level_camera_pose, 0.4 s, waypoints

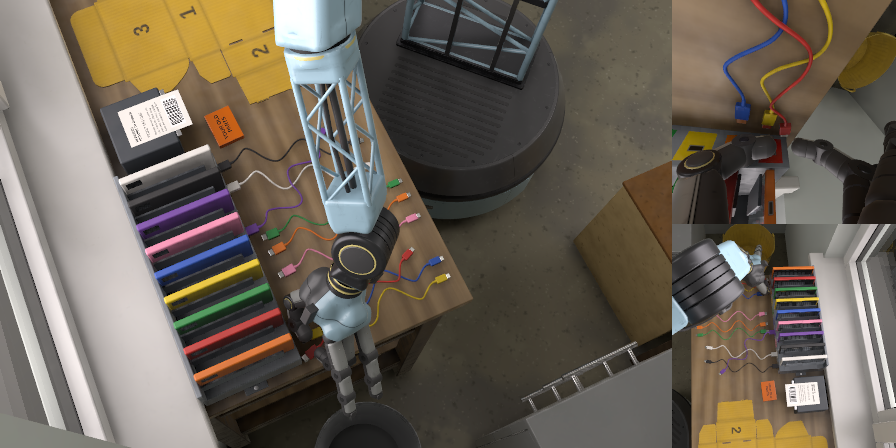R -36 1283 242, -29 88 -38, 64 -12 -76, 17, tips 0 -21 158, 30 125 157, 0 19 160, -30 125 157. Camera 2052, 0 94 34, 100 0 0
R491821310471588462564488424017t500500500i500500500m500500500r500500500

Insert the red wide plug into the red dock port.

R490822308470592476555497417018m500501500
